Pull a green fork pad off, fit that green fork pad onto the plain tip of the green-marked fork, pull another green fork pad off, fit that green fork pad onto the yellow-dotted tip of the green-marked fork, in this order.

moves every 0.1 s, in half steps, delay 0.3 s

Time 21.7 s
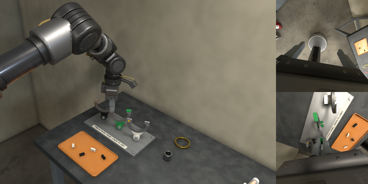C531 R487653453500600501498501400008e467551398 L334587424500600500599500510110e289503372

R501508499
R501504499
R501502499
hold
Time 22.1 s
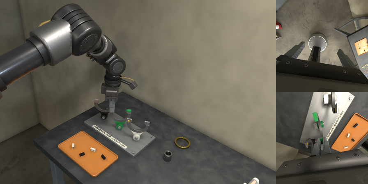C531 R487654453500600501498501400008e467552398 L334587424500600500599500510110e289503372

hold
R501502499500500500510
R501502499500500500509
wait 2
R500496500500498500505
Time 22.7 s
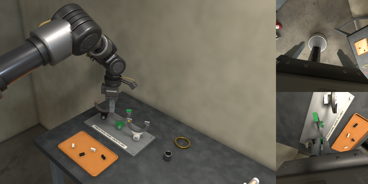C531 R487654453500600500498500400008e467552398 L334587424500600500599500510110e289503372

R499480499
R496460499500500500534
R492428494
R489404489500500500534
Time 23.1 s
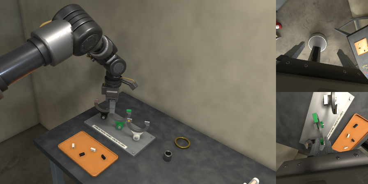C531 R488654453500600500498500400018e467552398 L334587424500600500599500510110e289503371

R480396480
R475402474
R475426474
R480452480
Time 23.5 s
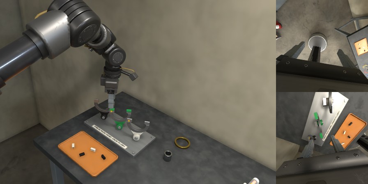C531 R487641452500600501498501400065e466543394 L334587424500600500599500510110e289503372

R490476490
hold
R500500500
hold
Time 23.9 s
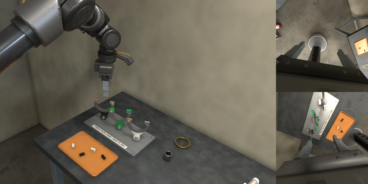C531 R482625447500600501498501400071e465532387 L334587424500600500599500510110e289503372

hold
hold
hold
hold
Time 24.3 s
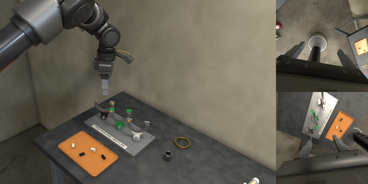C531 R482624446500600500498500400071e465531386 L334587424500600500599500510110e289503372

hold
hold
hold
hold
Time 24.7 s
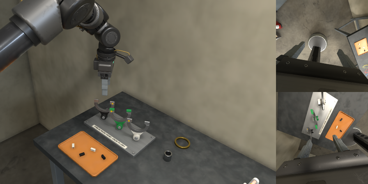C531 R481624446500600500498500400071e465531386 L334587424500600500599500510110e289503372

hold
hold
hold
hold
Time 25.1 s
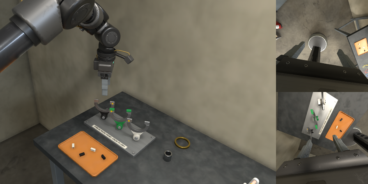C531 R481624446500600500498500400071e465531386 L334587424500600500599500510110e289503372

done
